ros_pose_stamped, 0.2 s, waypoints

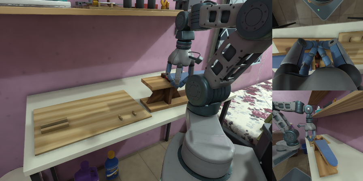R 175 -298 149, 0 1 -100, 100 -6 0, 8, tips 0 -14 157, 13 0 157, 0 13 157, -13 0 157. Base. Camera 173 399 447, 24 -86 -45, -96 -29 3
pose: {position: {x: 0.1752, y: -0.2980, z: 0.1491}, orientation: {x: -0.727, y: -0.687, z: -0.002, w: 0.003}}
gripper: {position: 0.0078}
thumb: {thumb_x: 0.0000, thumb_y: -0.0136, thumb_z: 0.1575}
index: {index_x: 0.0131, index_y: 0.0000, index_z: 0.1570}
middle: {middle_x: 0.0000, middle_y: 0.0132, middle_z: 0.1572}
ring: {ring_x: -0.0127, ring_y: 0.0000, ring_z: 0.1574}
base: {forward: 0.0000, left: 0.0000, turn_left: 0.000}

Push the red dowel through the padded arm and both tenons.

pose: {position: {x: 0.1826, y: -0.3062, z: 0.1490}, orientation: {x: -0.727, y: -0.686, z: -0.002, w: 0.002}}
gripper: {position: 0.0080}
thumb: {thumb_x: 0.0000, thumb_y: -0.0136, thumb_z: 0.1576}
index: {index_x: 0.0136, index_y: 0.0000, index_z: 0.1573}
middle: {middle_x: 0.0000, middle_y: 0.0135, middle_z: 0.1575}
ring: {ring_x: -0.0130, ring_y: 0.0000, ring_z: 0.1576}
